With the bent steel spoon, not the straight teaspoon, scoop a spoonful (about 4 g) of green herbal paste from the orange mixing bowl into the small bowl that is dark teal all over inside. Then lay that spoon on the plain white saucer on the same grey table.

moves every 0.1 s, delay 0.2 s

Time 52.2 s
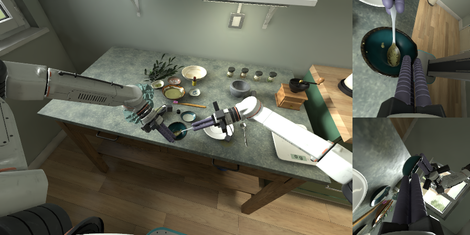C549 R524644361408539492498474403008e630604280 L503652349565568466512447416010e394553324

hold
hold
hold
hold
hold
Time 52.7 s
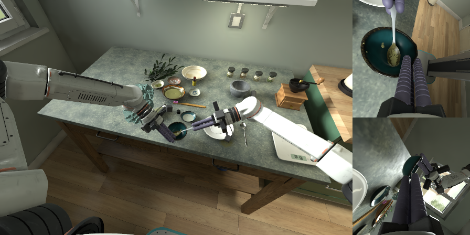C549 R524644361408539492498474403008e630604280 L503652349565568466512447416010e394553324

hold
hold
hold
hold
R501494501499501502500
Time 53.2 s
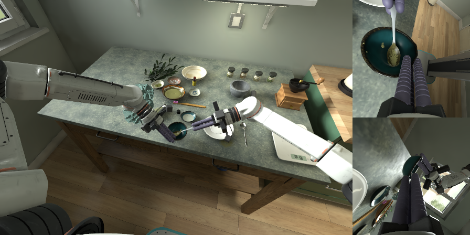C549 R524644361408539492498474403008e630604280 L503652349565568466512447416010e394553324

R502489504497501504500
R503485506494500506500
R503484507491500507500
R503484506490500507500 L500497499
R502486505492501506500 L500496500
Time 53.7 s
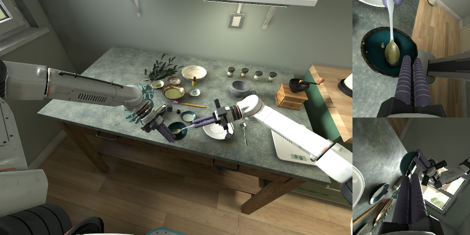C549 R525639363406532490499467406008e628604282 L503652349565568466512447416010e394553325

R500490505495503504500 L498495504500499500500
R497492506498506502500 L497494509
R494492510499510501500 L495491516499498501500
R492491513499513501500 L493490522498497501500
R491492516499516501500 L492491527497496501500e506502505
